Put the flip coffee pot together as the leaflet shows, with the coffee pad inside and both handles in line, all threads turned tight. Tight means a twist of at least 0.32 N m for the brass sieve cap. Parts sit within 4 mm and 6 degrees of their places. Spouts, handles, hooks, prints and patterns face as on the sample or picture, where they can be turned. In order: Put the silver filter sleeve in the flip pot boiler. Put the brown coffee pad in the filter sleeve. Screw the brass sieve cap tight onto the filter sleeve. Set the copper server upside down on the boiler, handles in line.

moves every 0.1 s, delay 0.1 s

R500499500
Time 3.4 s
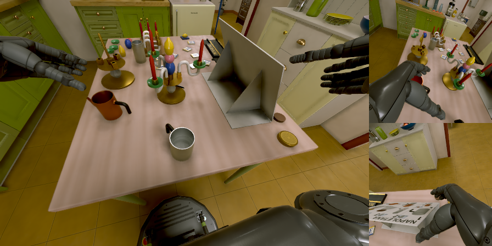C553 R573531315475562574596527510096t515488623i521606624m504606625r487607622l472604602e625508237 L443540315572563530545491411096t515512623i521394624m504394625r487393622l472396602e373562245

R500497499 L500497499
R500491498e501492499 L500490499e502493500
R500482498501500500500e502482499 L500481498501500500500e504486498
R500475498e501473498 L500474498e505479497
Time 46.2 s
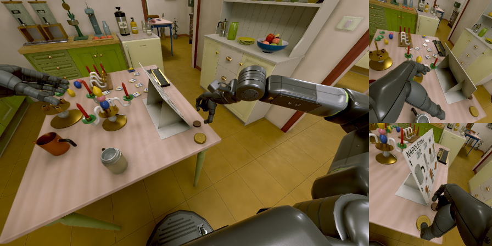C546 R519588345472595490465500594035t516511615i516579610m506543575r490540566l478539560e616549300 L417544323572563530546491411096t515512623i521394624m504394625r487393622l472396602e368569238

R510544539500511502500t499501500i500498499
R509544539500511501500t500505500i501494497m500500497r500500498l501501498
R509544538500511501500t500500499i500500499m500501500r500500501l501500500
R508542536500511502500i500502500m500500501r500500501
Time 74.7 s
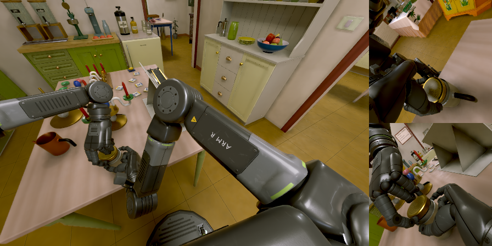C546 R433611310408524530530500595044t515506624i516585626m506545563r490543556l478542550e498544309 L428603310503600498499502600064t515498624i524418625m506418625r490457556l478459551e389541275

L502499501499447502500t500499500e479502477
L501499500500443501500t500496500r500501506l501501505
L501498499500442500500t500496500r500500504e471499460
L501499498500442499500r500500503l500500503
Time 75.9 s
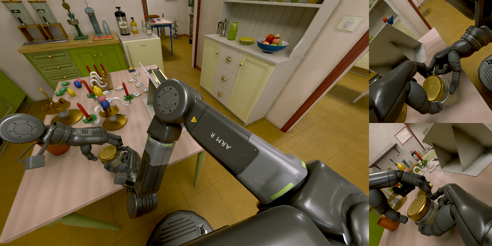C546 R433611311408524530530500595044t516506624i515584625m506545563r490543556l478542550e499544310 L428603311501600502418502442071t515497624i524411625m506410625r490460566l479461560e367537235

L503499499500467500500e498499491
L502499499500467500500e497511495
L501500499500466500500e496519499
L501499500500462500500e498521508
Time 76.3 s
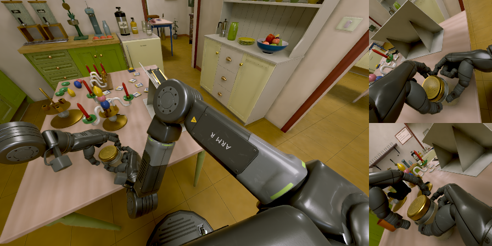C546 R433611311408524530530500595044t516506624i515584625m506545563r490543556l478542550e498544310 L429603311501600502452502412071t515497624i524411625m506410625r490460566l479461560e367536232

Rt501522498i502479498 L502498501500457500500e501523521
L502498502501451500500
L502498501501446500500
L502499501500443501500e523493560
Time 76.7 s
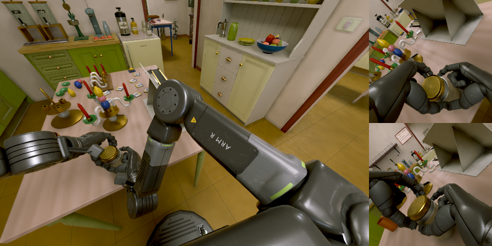C546 R433612311408524530530500595044t516506624i515585625m506545563r490543556l478542550e498544310 L429604311500600502508502400071t515497624i524411625m506410625r490460566l479461560e367544239

L502499501499442501500e532489565
L501499501499443501500e535485558
L501499500499444501500e539474550
L500500499499451501500e537466537
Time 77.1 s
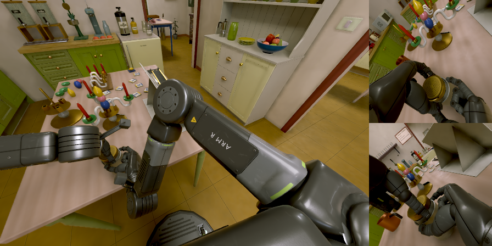C546 R433611310408524530531500595044t516506624i515585625m506545563r490543556l478542550e498544309 L429603311499600502576502435071t515497624i524411625m506410625r490460566l479461560e378540262

L499498500500461501500e533465525
L499498499499475501500e521476513
L500498499499488501500
hold
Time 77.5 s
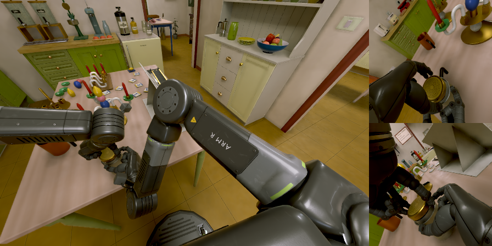C546 R432612310408524530530500595044t516506624i515585625m506545563r490543556l478542550e498544309 L428603311497600501599503484071t515497624i524411625m506410625r490460566l479461560e390528273

L501499499500499500500
hold
hold
L502499500500502500500t500496500i499503500m500503500
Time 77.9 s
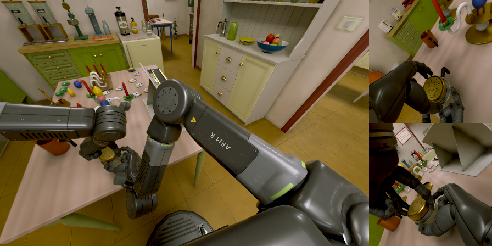C546 R432612310408524530530500595044t516506624i515585625m506545563r490543556l478542550e498544309 L428603311497600500599503487071t515497624i524411625m506410625r490460566l479461560e391528274

Rt501522499 L501499500500504500500t500494500i499505500m500505500
L501499499500504500500t500494500i500505500m500505500
L501499499500504500500t500494500i500505500m500505500
L501499499500504500500t499500500i500505500m500505500
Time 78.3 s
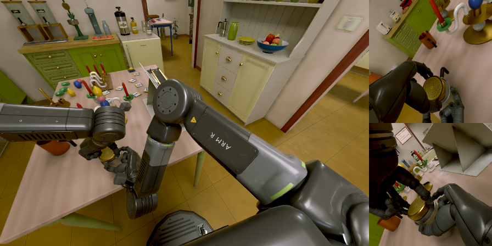C546 R432611310408524530530500595044t515506625i515585625m506545563r490543556l478542550e498544309 L428603311497600500599503484063t515493624i524415625m506415625r490460566l479461560e391527273

L501499500500505500500t499498500i500501500m500501500
L501500500500512500500t500484499i500506500m500505499r500500499l500499499
L502502500500522500500t501470496i499511499m500511497r500500497l500500497
L501503499500535500500t502462493i499517498m500516496e482497478
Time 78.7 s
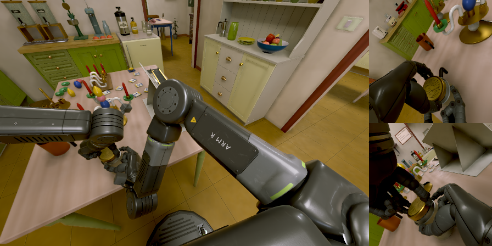C546 R432611310408524530531500595044t515506625i515585625m506545563r490543556l478542550e498544309 L428603311497600500597502475060t515492624i524417625m506417625r490460566l479461560e389527272

L501504499500546500500t502464493r500500497l501500497
L501503499500553500500t503463492i498518498m500518496r500500497
L501503499500556500500l501499498e464509446
L501503499500557500500r500500497l500500498
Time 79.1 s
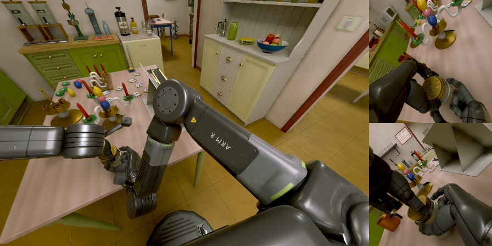C546 R432611311408524530531500595044t515506625i515585625m506545563r490543556l478542550e498544310 L428604312498600501567502426057t515490624i524417625m506417625r491460562l479461556e380527260

L501503499500557500500e473512442
L501503499500551500500r499500497l500500498e482507453
L501504499500545500500e491500468
L502504500500540499500e497495481
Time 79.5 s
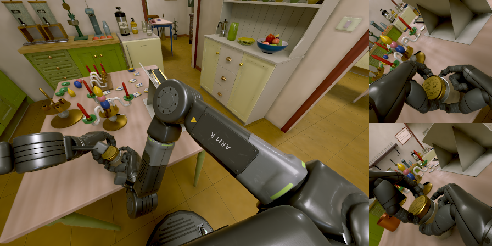C546 R433612311408524530531500595044t515507625i515585625m506545563r490543556l478542550e498544310 L428604312499600502499502400057t515489624i524417625m505417625r490460559l479461554e370530240

L502503500500536499500r500499499l500499499
L501503500500532499500e499501495
L501503500500529500500e495515497
L501503500500530500500r500499499l500499499e492527498
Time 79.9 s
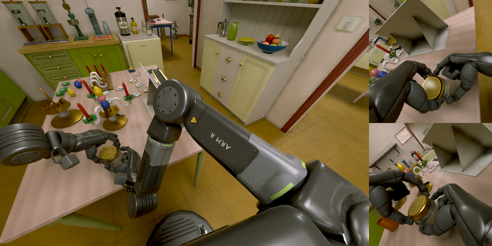C546 R433612311408524530531500595044t515506625i514585625m506545563r490543556l478542550e498544310 L429604312501600502450502413057t515490624i524417625m505417625r490459557l478460552e369528235

L501504500500533500500e493533503
L501504500499536499500e495535509
L501503499499539499500t503463492r500498499e498534516
L502503499499545499500
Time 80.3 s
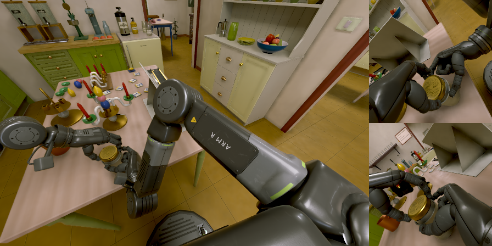C546 R433611311408524530531500595044t515507625i514585625m506545563r490543556l478542550e498544310 L428604312501600502418502443057t515490624i524417625m505417625r490459556l478459551e367539236

L502504499499553500500
L502503499499557500500
L502503498499558499500e520507548
L502503498499558499500
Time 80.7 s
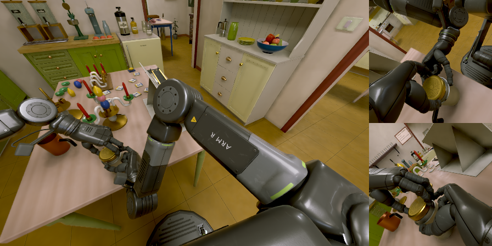C546 R433611310408524530531500595044t515506625i514585625m506545563r490543556l478542550e498544310 L429604312502600501400502507057t515490624i524417625m505417625r490457556l478459551e370546249

L502503498499558500500e527500546
L502503498499558501500e529497543
L502503498499558501500e529493537
L501503498499556500500
